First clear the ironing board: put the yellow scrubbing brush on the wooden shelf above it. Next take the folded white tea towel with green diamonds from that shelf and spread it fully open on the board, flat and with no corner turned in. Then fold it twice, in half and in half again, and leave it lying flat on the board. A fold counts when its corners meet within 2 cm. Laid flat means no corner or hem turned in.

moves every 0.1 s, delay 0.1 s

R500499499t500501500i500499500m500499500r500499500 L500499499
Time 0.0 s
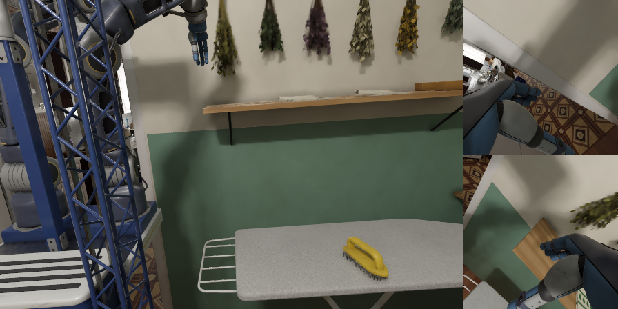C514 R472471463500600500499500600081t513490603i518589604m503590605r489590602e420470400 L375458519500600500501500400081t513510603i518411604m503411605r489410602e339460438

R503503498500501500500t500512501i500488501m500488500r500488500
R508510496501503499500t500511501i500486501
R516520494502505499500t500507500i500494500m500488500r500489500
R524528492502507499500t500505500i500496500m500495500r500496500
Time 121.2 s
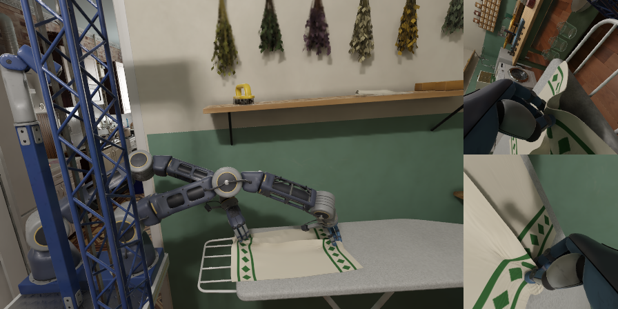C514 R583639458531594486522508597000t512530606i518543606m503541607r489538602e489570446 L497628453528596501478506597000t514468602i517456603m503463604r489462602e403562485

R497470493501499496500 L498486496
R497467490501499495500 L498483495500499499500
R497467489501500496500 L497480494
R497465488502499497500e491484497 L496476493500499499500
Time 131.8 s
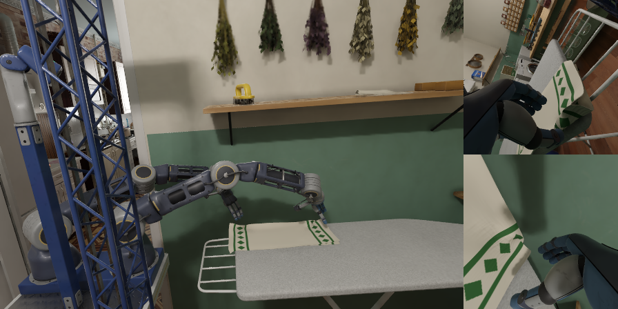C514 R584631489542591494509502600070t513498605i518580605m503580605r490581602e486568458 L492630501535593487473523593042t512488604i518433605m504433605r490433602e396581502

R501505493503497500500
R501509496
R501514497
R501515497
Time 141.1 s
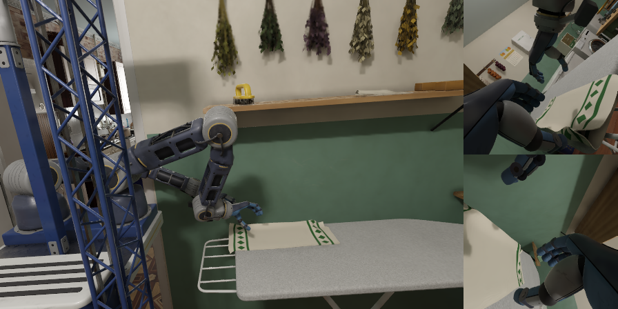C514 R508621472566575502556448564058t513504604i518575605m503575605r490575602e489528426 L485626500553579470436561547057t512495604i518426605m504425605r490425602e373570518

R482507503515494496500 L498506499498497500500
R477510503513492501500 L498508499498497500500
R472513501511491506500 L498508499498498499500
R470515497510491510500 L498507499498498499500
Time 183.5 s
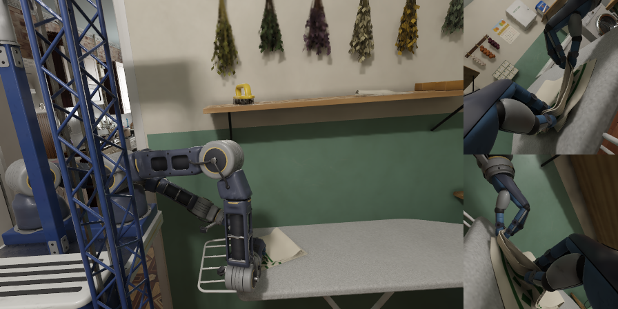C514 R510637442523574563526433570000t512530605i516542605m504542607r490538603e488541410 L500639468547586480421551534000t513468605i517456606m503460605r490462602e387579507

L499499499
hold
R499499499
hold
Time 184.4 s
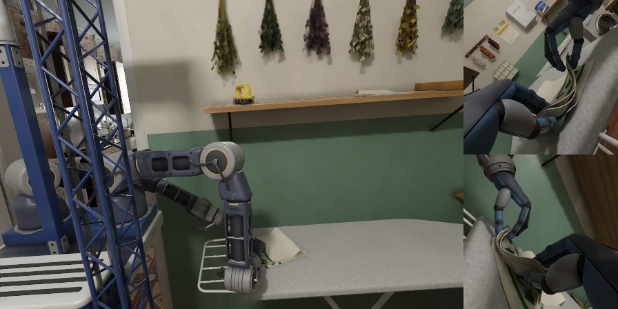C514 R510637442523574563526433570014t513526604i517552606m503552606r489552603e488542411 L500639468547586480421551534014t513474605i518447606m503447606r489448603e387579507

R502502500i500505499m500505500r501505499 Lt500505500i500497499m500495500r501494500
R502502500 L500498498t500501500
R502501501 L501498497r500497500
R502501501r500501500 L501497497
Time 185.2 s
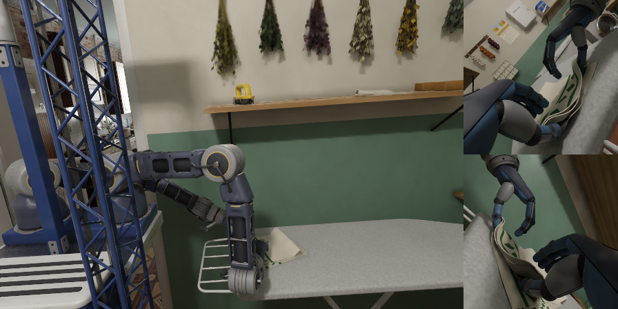C514 R512639443523574563526433570029t513518604i518560605m503560605r490560602e489544411 L501638467547586480421551534028t512481605i518441605m503441605r489440602e388579506

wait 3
R500500500
R500501500
R499502499
hold
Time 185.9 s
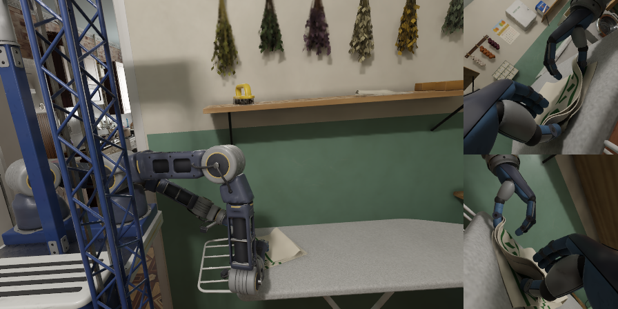C514 R512640443523574563526433570029t513518604i518560605m503560605r490560602e489544411 L501638467547586480421551534028t512481605i518441605m503441605r489440602e388579506

R499501499
R500502499
R503502498
R505501498t499498501
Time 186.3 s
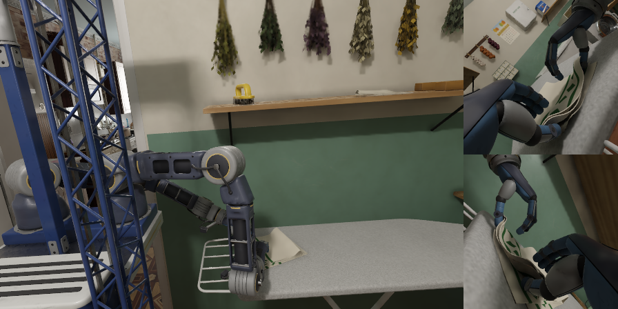C514 R512640443523574563526433570027t513521604i518560605m503560605r490560602e489545411 L501638467547586480421551534028t512481605i518441605m503441605r489440602e388579506

R506501498t498497501
R506501498t497496501
R506500498t497494501
R506501497t496493501
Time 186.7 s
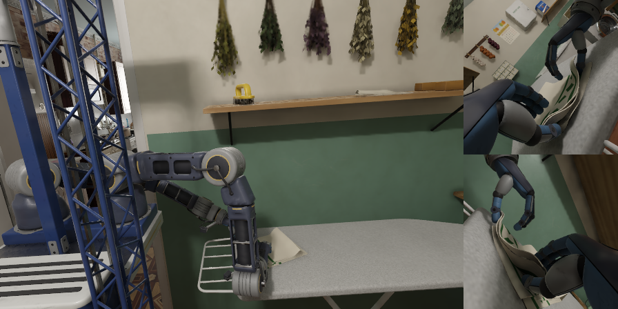C514 R515641442523574563526433570024t515523604i518560605m503560605r490560602e489546411 L501638467547586480421551534028t512481605i518441605m503441605r489440602e388579506

R506501497t496493501
R504501498t495492501
R502501498t495491501
R501501499t494490501
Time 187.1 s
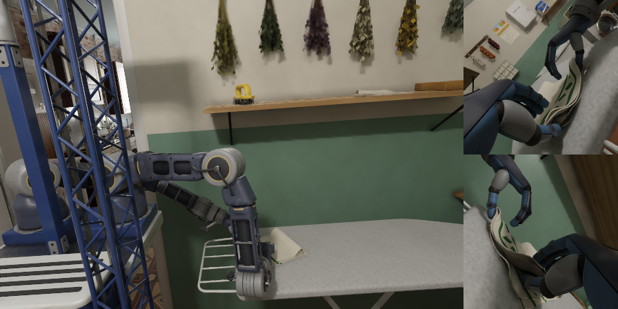C514 R517641442523574563526433570025t515523604i518560605m503560605r490560602e489547411 L501638467547586480421551534028t512481605i518441605m503441605r489440602e388579506

hold
Rt494489500
Rt494489500
R500500498499500499500t494488500 L499499499
R499496498499501499500 L498499498
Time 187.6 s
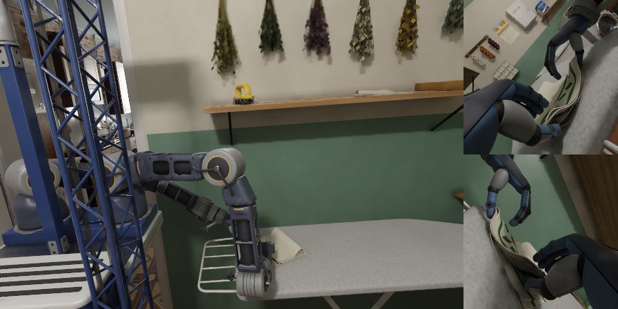C514 R517641442523574563526433570026t513522604i518560605m503560605r490560602e489547411 L501638467547586480421551534028t512481605i518441605m503441605r489440602e388579506

R498495495t495488501 L495499498
R497496490 L491498497
R498497486t499494501 L488498496
R498498484 L487499496
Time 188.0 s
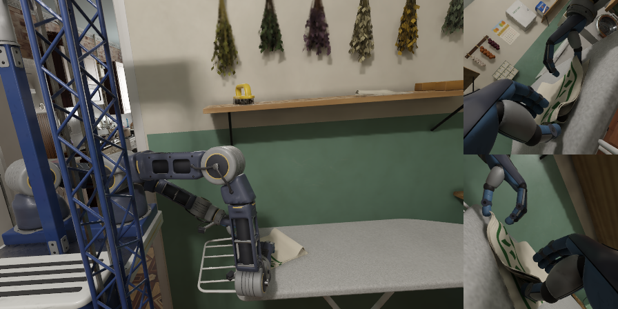C514 R517639439524575562526433570033t509514605i518560605m503560605r490560602e489545410 L499638466547586480421551534028t512481605i518441605m503441605r489440602e387579508

R498498484t501498500 L487498496
R498497484t502499500 L488496497
R498493484t502501500 L487493497
R497487484t503505500 L485488497
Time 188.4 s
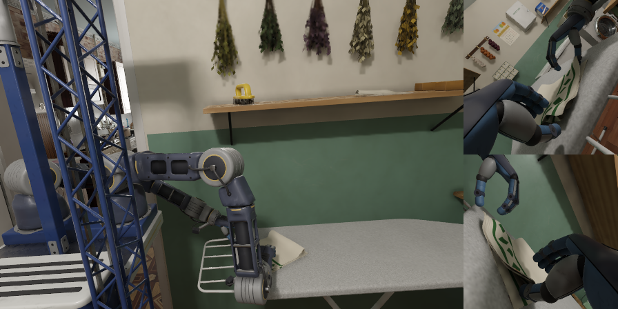C514 R517638433524575562526434570035t510512605i518560605m503560605r490560602e487545407 L494637465547586480421551534028t512481605i518441605m503441605r489440602e382580510

R496483485t502506500 L486485497
R496484486 L488485497
R498488490 L491488497e493498505
Le496501502
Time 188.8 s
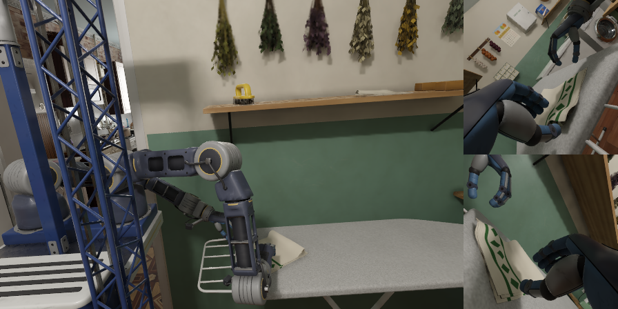C514 R516631426524575562526433570029t512518605i518560605m503560605r490560602e486540404 L488631464547586480421551534028t512481605i518441605m503441605r489440602e376578515

R499498499
hold
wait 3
R499500500 L500499500
hold
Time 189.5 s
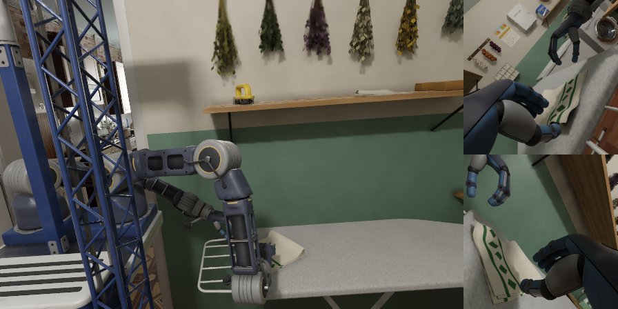C514 R516631426524575562526433570029t512518605i518560605m503560605r490560602e486539404 L488631463547586480421551534028t512481605i518441605m503441605r489440602e376578515

hold
hold
R500499498498498500500
R500499497495495500500
R501500496493493500500
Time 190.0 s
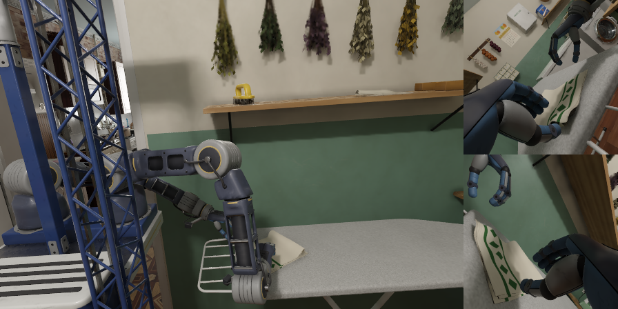C514 R516631426523575562525434571029t512518605i518560605m503560605r490560602e486539405 L488631464547586480421551534028t512481605i518441605m503441605r489440602e376578515

R501500495491491500500
R502500495490490500500
R502501495489489500500
R501501495489489501500
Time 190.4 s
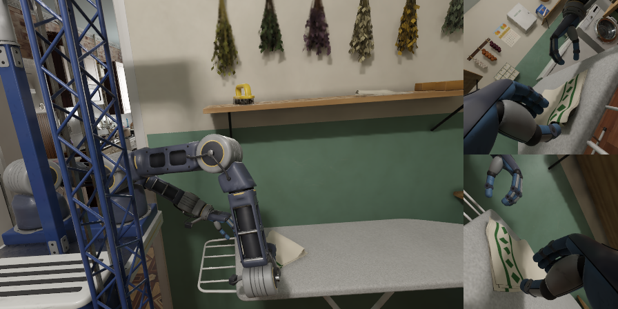C514 R516632424516583554515444582029t512518605i518560605m503560605r490560602e487537409 L488631464547586480421551534028t512481605i518441605m503441605r489440602e376578515

R501501495489489501500
R501501495489489500500
R502501495489489500500
R502500495489489500500
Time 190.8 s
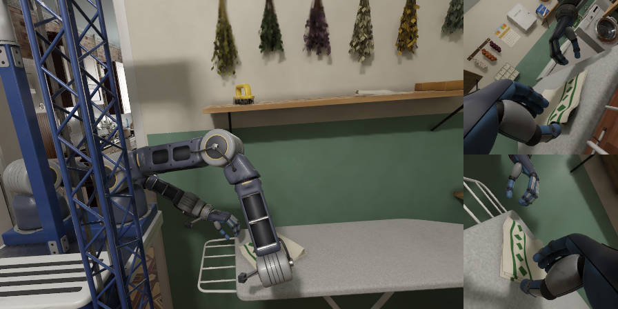C514 R517633422507591541501459591029t512518605i518560605m503560605r490560602e489535416 L488631464547586480421551534028t512481605i518441605m503441605r489440602e376578515

R501501496490490501500
R501501496490490501500
R501502495489489500500
R501502496489489500500
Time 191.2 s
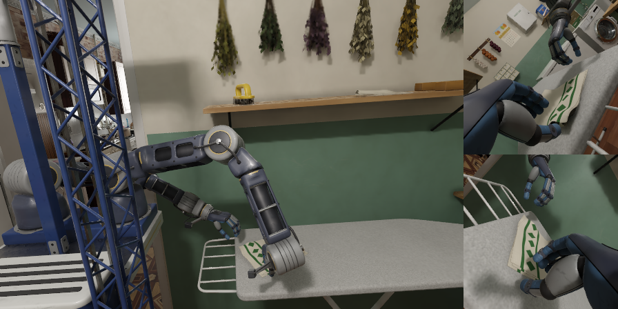C514 R518634420501596527486474595029t512518605i518560605m503560605r490560602e490534422 L488631464547586480421551534028t512481605i518441605m503441605r489440602e376578515

R501502497489490501500
R500502498491491501500
R500502498493492500500
R501503499494494500500
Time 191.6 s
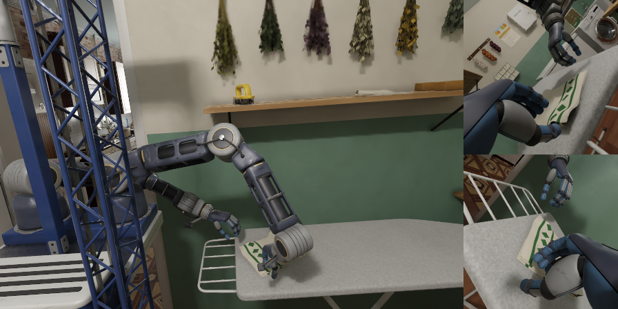C514 R518636418497600510470490595029t512518605i518560605m503560605r490560602e491534431 L488631464547586480421551534028t512481605i518441605m503441605r489440602e376578515

R501504498495496500500
R501505499496496500500
R501505499496496500500
R501505500496495500500
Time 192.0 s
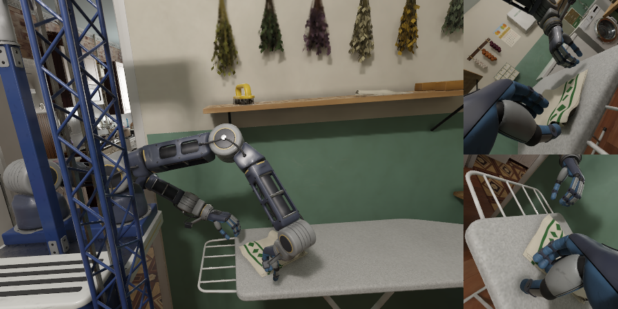C514 R519638418497600502463497593029t512518605i518560605m503560605r490560602e492536434 L488631464547586480421551534028t512481605i518441605m503441605r489440602e376578515

R501506501496495500500
R501506501496496500500
R501505501496496500500
R501505501496496500500
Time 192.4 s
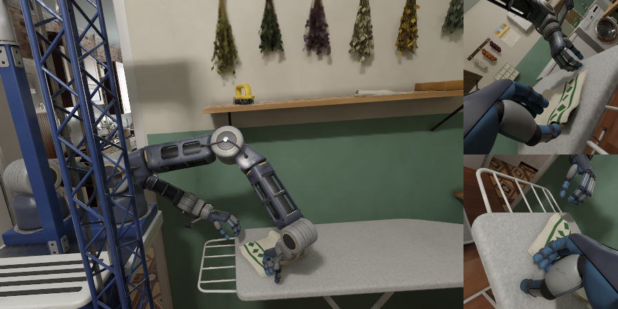C514 R520640418497600496457502590029t512518605i518560605m503560605r490560602e492538437 L488631464547586480421551534028t512481605i518441605m503441605r489440602e376578515

R500505500496497500500
hold
R499500500
hold
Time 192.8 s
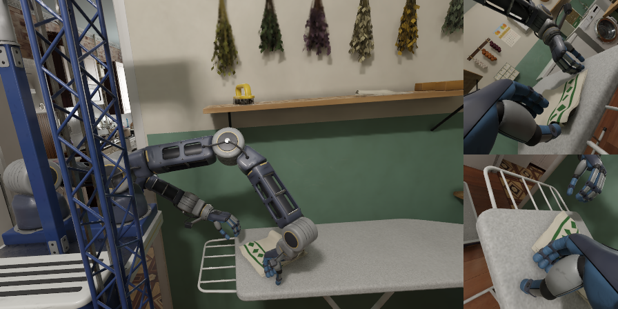C514 R520643419497600491453507588029t512518605i518560605m503560605r490560602e492540440 L488631464547586480421551534028t512481605i518441605m503441605r489440602e376578515

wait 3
R500500499
hold
R499500499
R498500501
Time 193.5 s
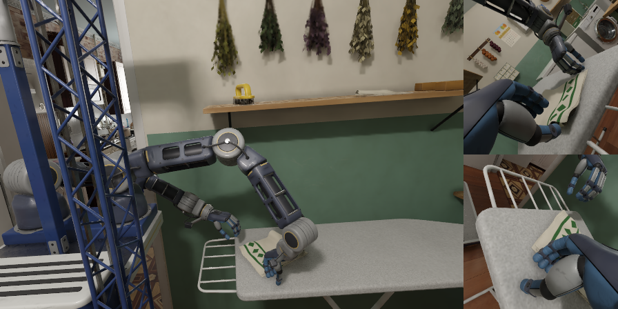C514 R521643419497600491453507588029t512518605i518560605m503560605r490560602e492540440 L488631464547586480421551534028t512481605i518441605m503441605r489440602e376578515

R498501503
R499500505500499500500
R499500505
R499500504500500500500
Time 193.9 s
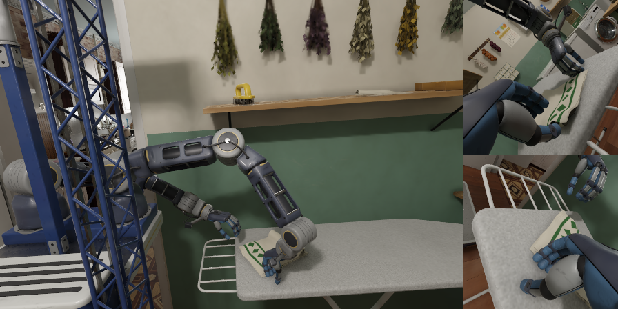C514 R520643421497600491453507588028t512518605i518560605m503558605r490560602e492540441 L488631464547586480421551534028t512481605i518441605m503441605r489440602e376578515

R498501504
R498500504m500503501
R498500505m500504501
R498500505m500504501
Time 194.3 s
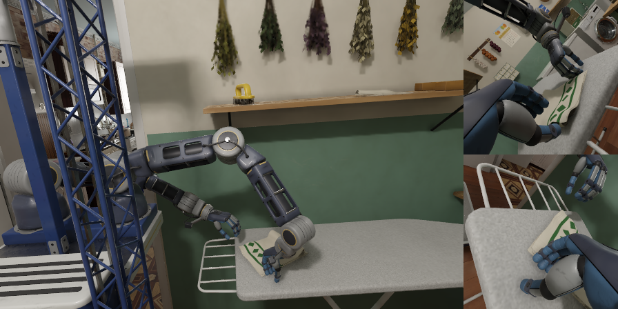C514 R520643423497600491453507588028t512518605i518559605m504558605r490560602e492539442 L488631464547586480421551534028t512481605i518441605m503441605r489440602e376578515

R498500504m500505501
R499500502
hold
Rm499504502
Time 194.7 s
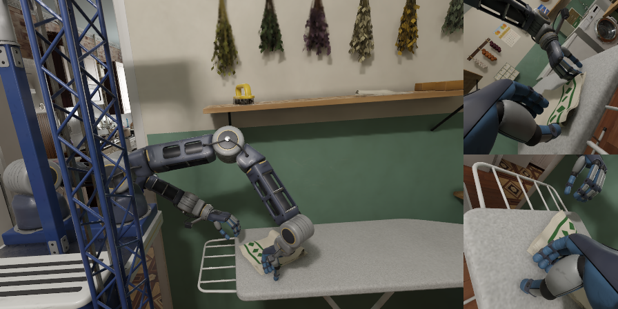C514 R520643424497600491453507588028t512518605i518560605m504559604r490560602e492539443 L488631464547586480421551534028t512481605i518441605m503441605r489440602e376578515

hold
Rm499504502
hold
R499499500 L504500497500500499500
R499496500m500505502 L512500495
R499493499 L519501492
R499489498 L526501490
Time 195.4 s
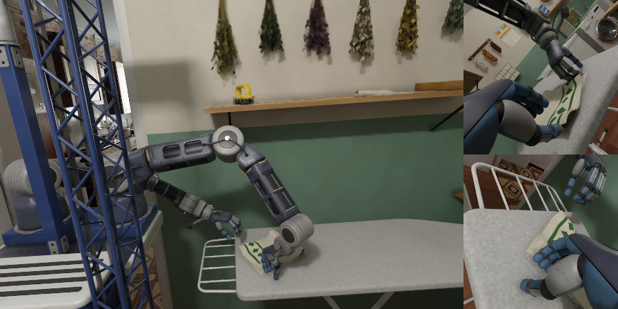C514 R520642425497600491453507588030t512518605i518560605m503563606r490560602e492538444 L492631463548585480422552534028t512481605i518441605m503441605r489440602e381578512

R499488498m500498499 L528502489
R499489498m500496498 L527502490
R500490497 L519504493
R502489494 L509506497
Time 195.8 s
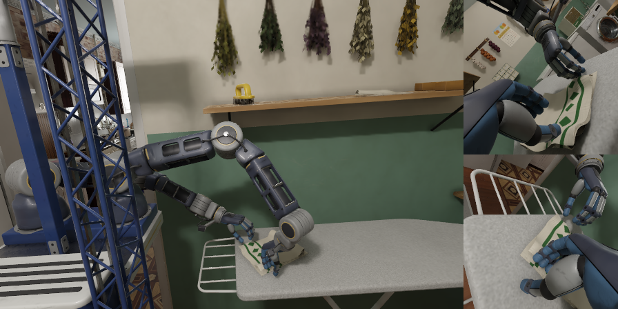C514 R520639424497600491453507588030t512518605i518560605m503562606r490560602e491535444 L503632459548586480422552534028t512481605i518441605m503441605r489440602e390577506

R502489492 L501508501
R502490491 L499509503
R501493493 L498507504
L498505505
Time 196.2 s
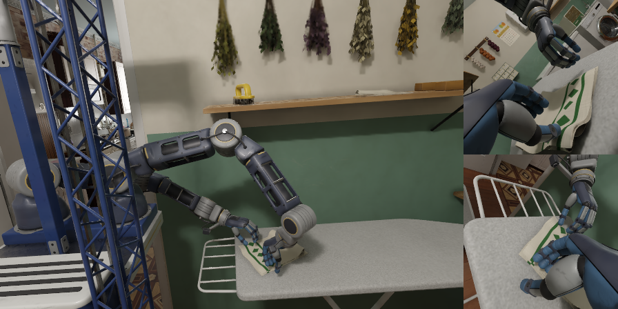C514 R521634421497600491453507588029t512518605i518560605m503560605r490560602e491533443 L505636460548585480422552534028t512481605i518441605m503441605r489440602e392580503

L498503507
R499499499 L499503507
L499503507t500501500
L499503507
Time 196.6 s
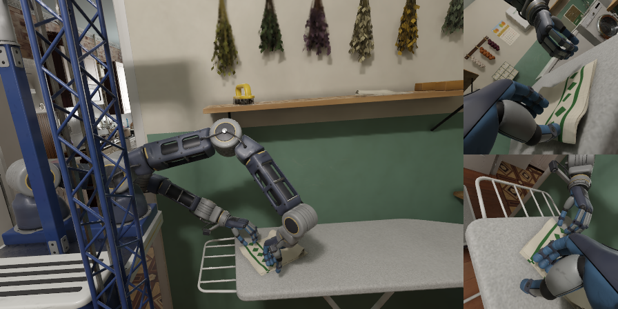C514 R521634421497600491453507588029t512518605i518560605m503560605r490560602e491533443 L505638462548585480422552534027t512480604i518441605m503441605r489440602e391580503

L498501505
hold
L499499499
hold
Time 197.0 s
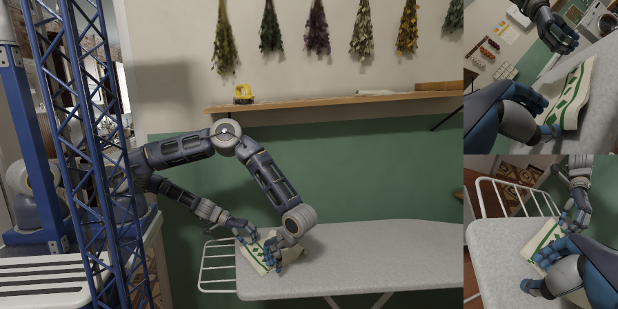C514 R521634421497600491453507588029t512518605i518560605m503560605r490560602e491533443 L505639465548585480422552534028t512481604i518441605m503441605r489440602e391580504

hold
R497503499 L499497501
R494508499 L497494502
R493511500 L496491503
R494511500 L495490503500501500500
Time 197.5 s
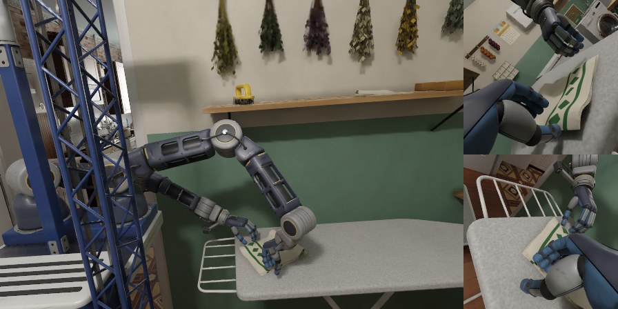C514 R520636421497600491453507588029t512518605i518560605m503560605r490560602e491534443 L504638465548585480422552534028t512481604i518441605m503441605r489440602e391579504

R495509500 L494490503
R497507500 L493490502
R498506500 L493490501
R499505500 L494490501
